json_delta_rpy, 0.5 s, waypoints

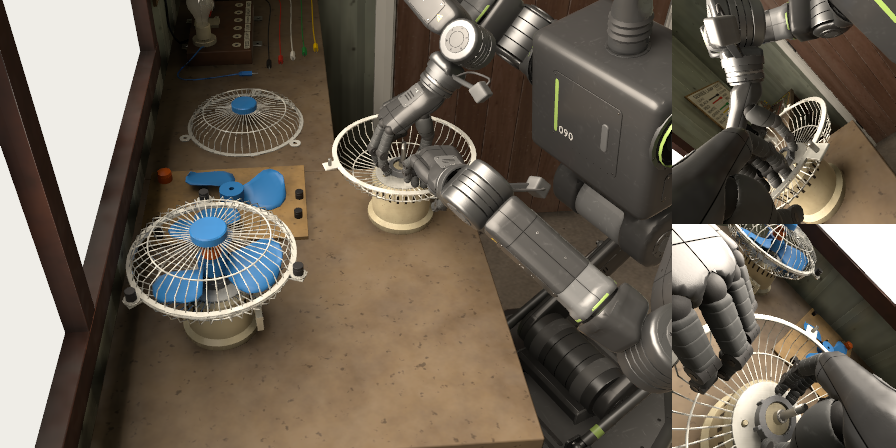R 385 -131 933, 0 0 -100, 97 -23 0, 43, tips 15 17 124, 24 77 125, 7 74 125, -10 43 56, -22 42 51. L 395 -23 944, -6 -43 -90, 31 85 -43, 25, tips 15 -27 125, 21 -67 125, 4 -67 125, -12 -68 121, -27 -69 109. Base. Camera 997 760 1698, -37 -67 -64, -87 48 -1

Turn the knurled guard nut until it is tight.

{"right": {"position": {"x": 0.1, "y": 0.0, "z": 1.0}, "rotation": {"roll": 0.0, "pitch": 0.4, "yaw": 29.6}, "grip": 0.52, "thumb": {"thumb_x": -0.5, "thumb_y": -4.2, "thumb_z": 0.1}, "index": {"index_x": 0.0, "index_y": 4.7, "index_z": 0.2}, "middle": {"middle_x": -0.1, "middle_y": 4.4, "middle_z": 0.4}, "ring": {"ring_x": -0.1, "ring_y": -0.7, "ring_z": 0.2}, "little": {"little_x": 0.6, "little_y": -0.5, "little_z": 0.4}}, "left": {"position": {"x": -0.4, "y": 0.1, "z": 0.3}, "rotation": {"roll": -0.3, "pitch": -0.2, "yaw": 0.2}, "thumb": {"thumb_x": 0.0, "thumb_y": -0.1, "thumb_z": 0.0}, "index": {"index_x": 0.0, "index_y": -0.1, "index_z": 0.3}, "middle": {"middle_x": 0.0, "middle_y": -0.1, "middle_z": 0.0}, "ring": {"ring_x": -0.6, "ring_y": 0.3, "ring_z": -0.1}, "little": {"little_x": -0.3, "little_y": 0.0, "little_z": -0.3}}, "base": {"forward": -0.1, "left": 0.0, "turn_left": 0.0}}
